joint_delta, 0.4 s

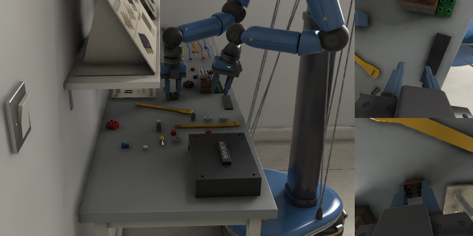R joints -37 17 72 0 -89 -59, 447 56 801, 0 0 -100, 100 10 0, 30. L joints -25 -31 124 0 -79 -64, 279 126 840, 23 -10 -97, -97 -3 -23, 38. Torso joints 742. Base. Camera 531 1786 1505, -5 -91 -42, -100 6 -1

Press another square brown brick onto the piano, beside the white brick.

R491443668500386519490 L498499501499500502500 B500500500
